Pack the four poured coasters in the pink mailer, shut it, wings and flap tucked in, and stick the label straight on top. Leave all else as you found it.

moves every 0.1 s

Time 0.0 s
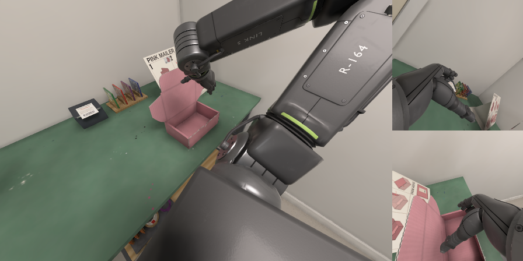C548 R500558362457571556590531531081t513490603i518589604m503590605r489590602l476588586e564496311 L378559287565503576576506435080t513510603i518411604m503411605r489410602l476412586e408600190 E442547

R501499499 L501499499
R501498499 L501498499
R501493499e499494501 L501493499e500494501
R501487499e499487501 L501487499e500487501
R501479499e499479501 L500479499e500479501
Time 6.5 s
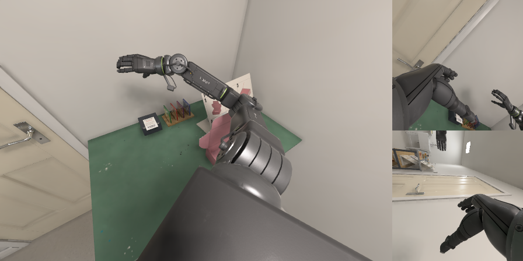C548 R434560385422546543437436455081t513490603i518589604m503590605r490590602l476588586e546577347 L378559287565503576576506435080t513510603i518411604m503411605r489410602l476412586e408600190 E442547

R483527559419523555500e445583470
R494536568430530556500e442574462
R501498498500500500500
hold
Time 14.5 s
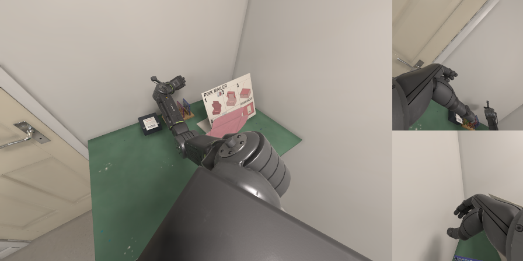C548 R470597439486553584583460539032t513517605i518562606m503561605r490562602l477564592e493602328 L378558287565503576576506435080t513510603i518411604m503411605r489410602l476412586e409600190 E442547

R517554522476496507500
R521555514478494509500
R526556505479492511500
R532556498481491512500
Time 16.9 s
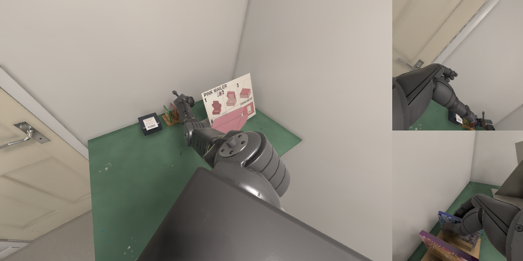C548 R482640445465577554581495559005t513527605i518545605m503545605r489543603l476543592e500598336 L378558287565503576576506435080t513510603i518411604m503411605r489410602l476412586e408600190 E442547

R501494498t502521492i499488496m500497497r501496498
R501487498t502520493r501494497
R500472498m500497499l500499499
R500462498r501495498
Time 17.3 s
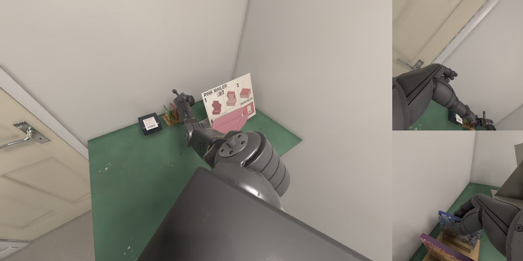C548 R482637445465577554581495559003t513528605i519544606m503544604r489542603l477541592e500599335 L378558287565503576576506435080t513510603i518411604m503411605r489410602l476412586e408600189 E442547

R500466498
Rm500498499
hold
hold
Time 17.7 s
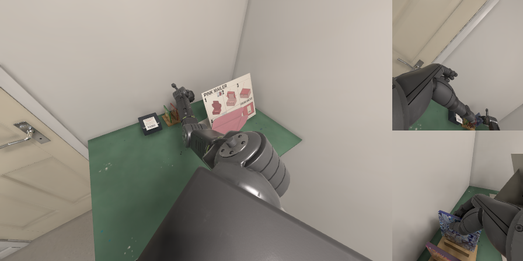C548 R482629445465577554581495559003t514528605i519545606m503544604r489541603l477540591e499599334 L378558287565503576576506435080t513510603i518411604m503411605r489410602l476412586e409600190 E442547

hold
R497482483506503504500
R493466466512507508500
R490453452516510511500
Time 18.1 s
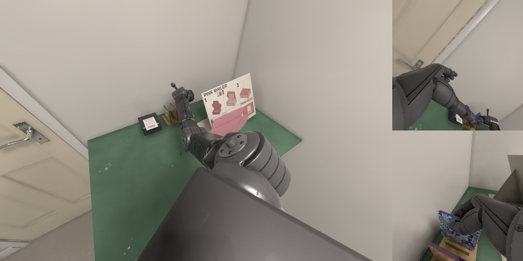C548 R481624441464573558582495557003t514528605i519545606m503544604r489541603l477540591e498604329 L378558287565503576576506435080t513510603i518411604m503411605r489410602l476412586e408600189 E442547

R492450447517511513500t500520493i498488495m501499500r501495497e494534455
R494449447517510514500e507530463
R497450448518509514500e521528471
R499451448518507515500e522524475
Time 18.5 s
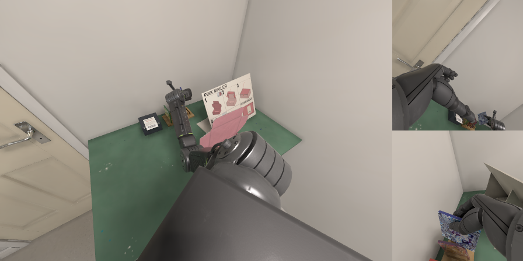C548 R479607426462554575589498546003t514528605i519544606m504544605r489541603l477540591e499615316 L379559287565503576576506435080t513510603i518411604m503411605r489410602l476412586e409600190 E442547

R503452448518506515500e515520473
R508452448517504516500e508517470
R513452448517503516500e506516469
R522454450517500516500
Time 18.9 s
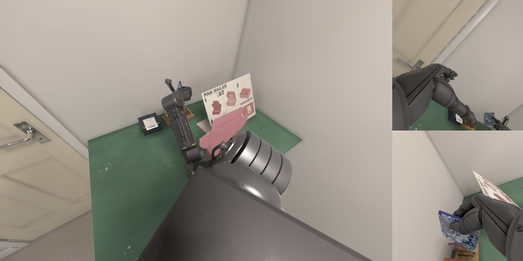C548 R480591409459531586591506541003t514528605i519544606m504544605r489541603l477540591e503621307 L378559287565503576576506435080t513510603i518411604m503411605r489410602l476412586e409600190 E442547

R531458453517498516500
R542463458516494516500
R552469463515490515500
R561476470513486513500
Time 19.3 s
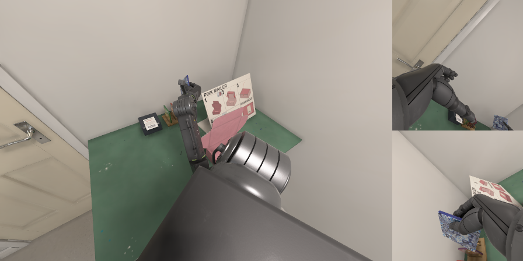C548 R492577395451508587587514548003t514528605i519544606m504544605r489541602l477540591e511626297 L378559287565503576576506435080t513510603i518411604m503411605r489410602l476412586e409600190 E442547

R567483476511483511500
R570489483509481509500e593499477
R571494488508479507500e605486472
R572497491506478506500
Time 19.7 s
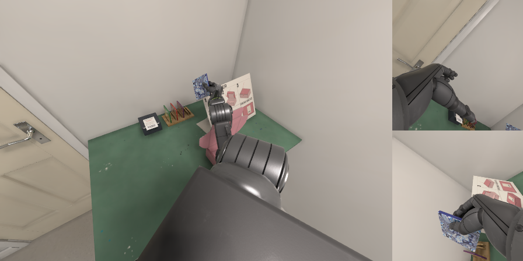C548 R513573388434492574573517566003t514528605i519544606m504544605r489541602l477540591e540627290 L378559287565503576576506435080t513510603i518411604m503411605r489410602l476412586e408600190 E442547

R572498491504477505500
R568492483499479505500
R562485474493482505500t499520492i497487494m499500500e592426455
R554480461487486506500e561438453
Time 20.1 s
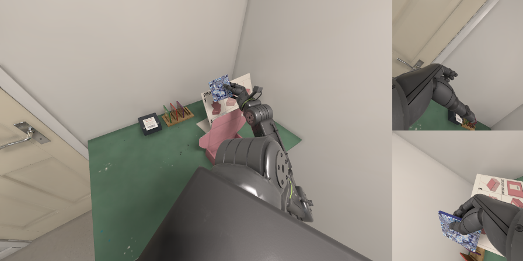C548 R535572383418488556553520582003t513528605i518544606m504544605r489541602l477540591e576609276 L378559287565503576576506435080t513510603i518411604m503411605r489410602l476412586e408600190 E442547

R547480453484489506500e529462456
R541489449481491505500i501487495m501499499e503488462
R537499449480491504500e490505472
R530514455479490503500e485512481
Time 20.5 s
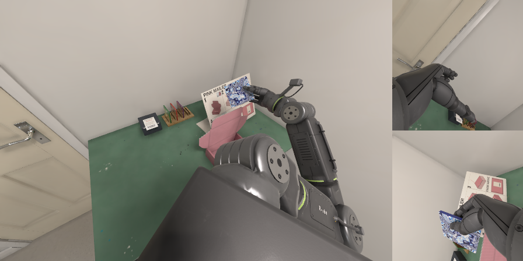C548 R551567368413494549543540581003t513529605i519545606m504545605r489541602l477540591e582600263 L378559287565503576576506435080t513510603i518411604m503411605r489410602l476412586e408600191 E442547

R523526461478491501500e489508484
R514538470477492498500e495499484
R506545476477493496500
R498551482476494494500
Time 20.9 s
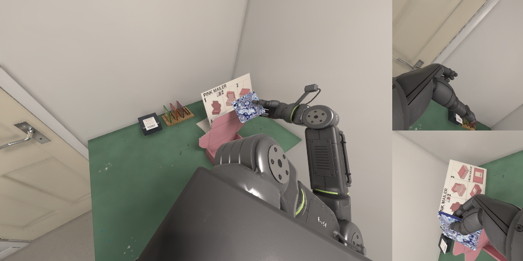C548 R557578357409506541536559572004t513528605i520544606m504544604r489541602l477540592e580601257 L378559287565503576576506435080t513510603i518411604m503411605r489410602l476412586e408600190 E442547

R493555485477495493500e507484487
R488558489477495492500i497487494m499500500r502494497l501500500e509484492
R485560492477496492500
R482561495477496491500
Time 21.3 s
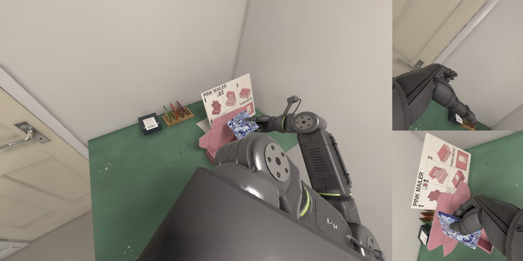C548 R553597353408523532538573557004t513528605i520543606m503545604r490541603l477541592e582596254 L378559287565503576576506435080t513510603i518411604m503411605r489410602l476412586e408600191 E442547

R480562497477497490500m500497499r501495497
R478562499478497490500
R477562500479497490500e514491525
R480561501483498492500t501521492m500499499r500496497e511494525
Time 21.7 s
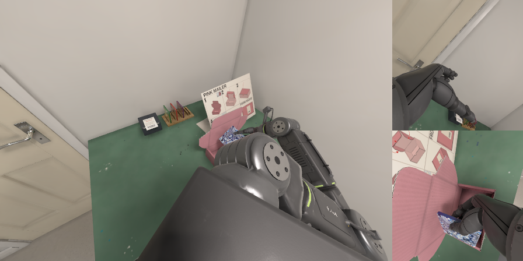C548 R546619352410539521544581539003t513527605i520543605m503544604r490542602l477541592e585595259 L378559287565503576576506435080t513510603i518411604m503411605r489410602l476412586e408600190 E442547

R485561502488499494500e505501521
R490559503493499496500e495513514
R494556503
R497546502499500499500
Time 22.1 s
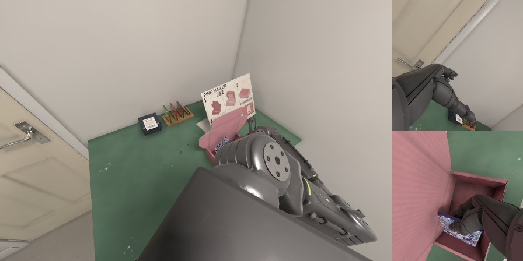C548 R542639353412546514548582531003t513527605i520543605m503544604r490542602l477541592e585597265 L378559287565503576576506435080t513510603i518411604m503411605r489410602l476412586e408600190 E442547

R499534501
R500519500
R500508499
Rt502521492m501498499r501496498l501499499
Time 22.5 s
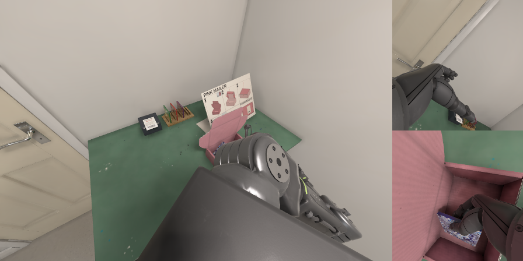C548 R541649354412546515548582530003t513527605i520543605m503544604r490542602l477541592e582601265 L378559287565503576576506435080t513510603i518411604m503411605r489410602l476412586e408600190 E442547

hold
R501499499
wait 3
R501499500
hold
hold
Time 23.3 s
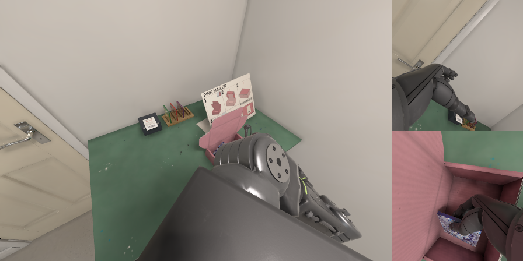C548 R541649354413546515548582530003t513527605i520543605m504544604r490542602l478541591e582601266 L378559287565503576576506435080t513510603i518411604m503411605r489410602l476412586e408600190 E442547

Rt503521492r500497498
hold
hold
R503502501501500498500t501511497i498494498m500499500r500499500l499500500
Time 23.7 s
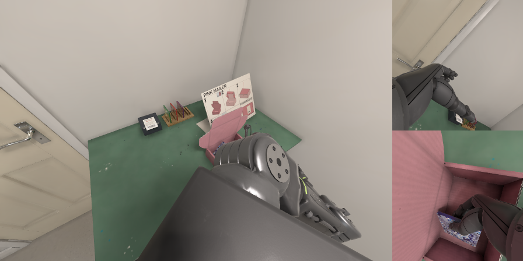C548 R541649354413546515549582530003t514527605i521543605m504544604r490542601l478541591e582601266 L378559287565503576576506435080t513510603i518411604m503411605r489410602l476412586e408600190 E442547

R506505503502500496500t499500500i500499500m500499500r501500500l499500500
R508507504504500494500t500499500i500501500m500501500r500501500l500501500
R508507505505500493500t500498500m500502500r500502500l500502500
R508507505505500492500t500499500i500502500m500503500r500503500l500502500
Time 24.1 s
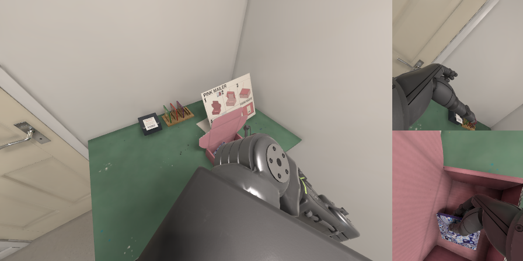C548 R544651356416551517554577534008t513525605i521545606m504545604r490544602l477543591e582601266 L378559287565503576576506435080t513510603i518411604m503411605r489410602l476412586e408600190 E442547

R508506504505500491500t500498500i500503500m500503500r500503500l500502500
R509506504506500490500t500494499i500512499m500509500r500508500l500514500
R509505504506500491500t499493499i499513499m500511500r500513500l501520500
R507504503504500493500t499496499i499511499m500510501l500515500
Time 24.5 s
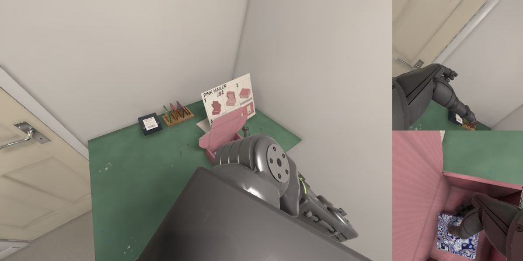C548 R547654358422559520561569539024t513519605i520557605m504555604r490555602l477559592e581602266 L378559287565503576576506435080t513510603i518411604m503411605r489410602l476412586e408600190 E442547

Ri498507500l500506500
Rt500501500i497504500
Ri497500500m499500500r499501501l500499500
Ri499498500
Ri500497500l500499500
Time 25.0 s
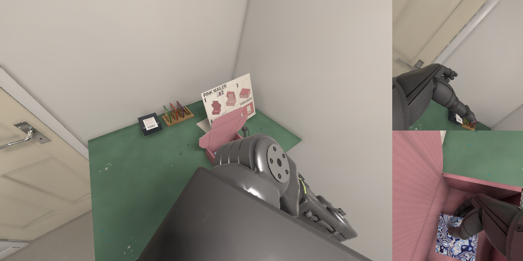C548 R547654358423560521563567539028t513520604i517560605m503559605r489559602l477561592e581602266 L378559287565503576576506435080t513510603i518411604m503411605r489410602l476412586e408600190 E442547

R503495500500500501500t500498500i500501500m500503500r500503500l500502500
R507487502499500502500
R510473502498500504500t500498500
R511459500497500505500
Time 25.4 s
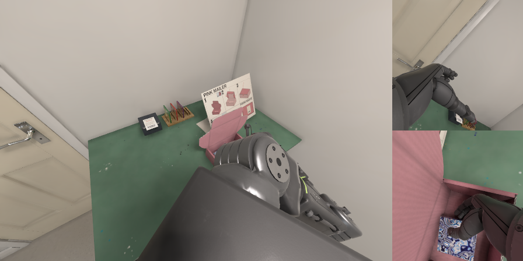C548 R549649359421558520561569538032t513518604i517561605m503562605r489562602l477563592e582601266 L378559287565503576576506435080t513510603i518411604m503411605r489410602l476412586e408600190 E442547

R510450498498500506500
R510446498500500506500
R511447501505500505500
R513451507513500503500e500497490
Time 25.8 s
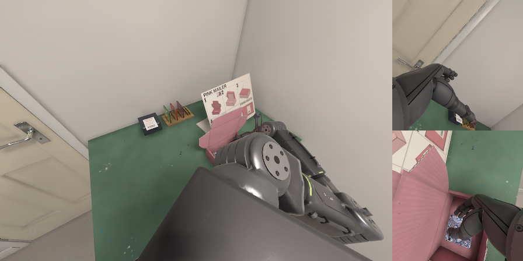C548 R552632359418554521557572539032t513518604i517562605m503562605r489562602l477563592e587594266 L378559287565503576576506435080t513510603i518411604m503411605r489410602l476412586e408600190 E442547

R516455511519501502500e491510487
R517458514523501501500e485517487
R517460515525501501500e480524491
R517461515525501500500e480523494
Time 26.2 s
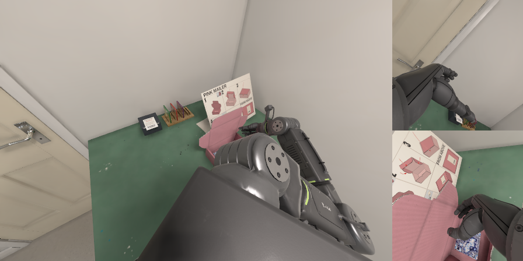C548 R558617364418546534557561555032t513518604i517562605m503562605r489562602l477563592e584598262 L378559287565503576576506435080t513510603i518411604m503411605r489410602l476412586e408600190 E442547

R517461515525501500500e483520497
R516461515525502500500
R516461515525502501500
R515462515525502501500
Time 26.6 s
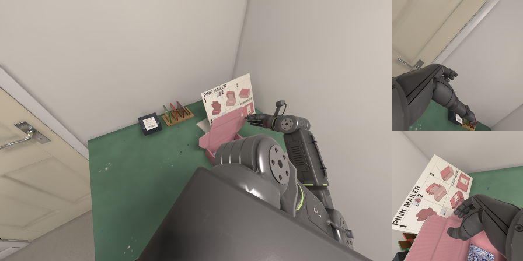C548 R563604370418534546557544569032t513518604i517562605m503562605r489562602l477563592e579603262 L378559287565503576576506435080t513510603i518411604m503411605r489410602l476412586e408600190 E442547

R515463515525501500500
R513464515525501500500
R512465515525502500500
R509466515525503500500
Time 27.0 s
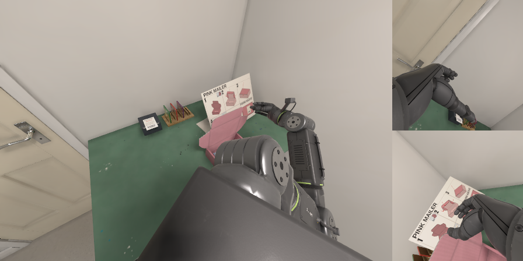C548 R567592376419520555558523578032t513518604i517562605m503562605r489562602l477563592e576607264 L378559287565503576576506435080t513510603i518411604m503411605r489410602l476412586e408600190 E442547

R502473516525504499500e484517513
R490483515525505498500e479520510
R480491516523507497500e471525510
R474492518522510497500
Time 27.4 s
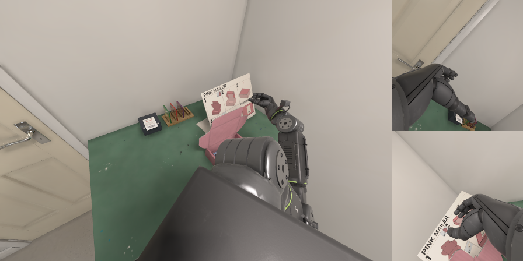C548 R563585381423506563563499578032t513518604i517562605m503562605r489562602l477563592e570613268 L378559287565503576576506435080t513510603i518411604m503411605r489410602l476412586e408600190 E442547

R466485519519513496500
R457476519515516494500e438535536
R448467517509518492500e420535548
R442462513502519491500
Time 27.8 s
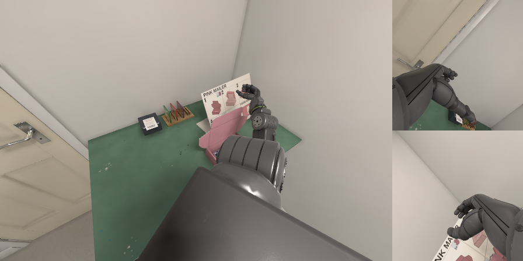C548 R549578388435501576575482564032t513517604i517562605m503562605r489562602l477563592e551625278 L378559287565503576576506435080t513510603i518411604m503411605r489410602l476412586e408600190 E442547

R439462510496520491500
R438464506492520491500
R437468506490519491500
R436474507488518491500
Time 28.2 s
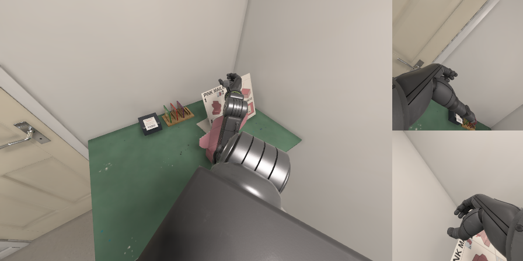C548 R528567392454514588585479548032t513517604i517562605m503562605r489562602l477563592e520628297 L378559287565503576576506435080t513510603i518411604m503411605r489410602l476412586e408600190 E442547

R434483511486517491500e418475530
R433493515484515490500e426472519
R434504519483512490500e439472511
R438514523483509491500e451475506
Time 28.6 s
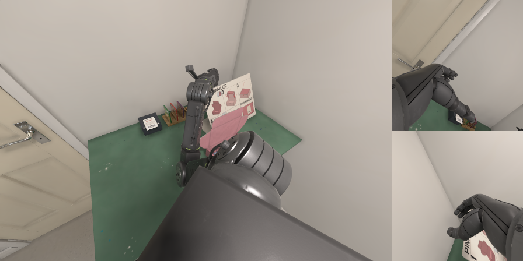C548 R507566397472534589590477537032t513517604i517562605m503562605r489562602l477563592e494619305 L378559287565503576576506435080t513510603i518411604m503411605r489410602l476412586e409600190 E442547

R444525527483506493500e465479504
R451535530483503494500e476483505
R457543532484501495500e484487507
R463549534485499497500e491490509
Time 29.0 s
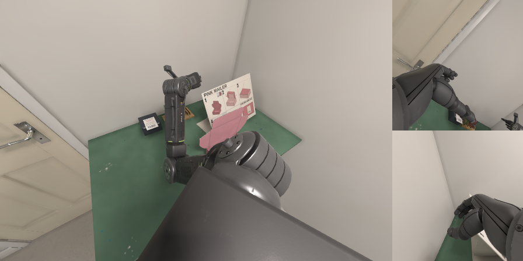C548 R490578407479553582590478538032t513517604i517562605m503562605r489562602l477563592e484613306 L378559287565503576576506435080t513510603i518411604m503411605r489410602l476412586e409600190 E442547

R469553534486497498500
R474555535486495499500
R479557534487494500500
R481558534487493501500e512495522
